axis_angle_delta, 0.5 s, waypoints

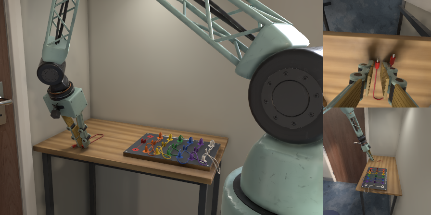R 763 -462 829, -3 -44 -90, 100 -7 0, 17. Base. Camera 85 531 1284, 32 -91 -25, -94 -34 3

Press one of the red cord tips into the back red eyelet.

position: 0.0 0.0 -0.2; gripper: 1.0
base: 0.0 0.0 0.0
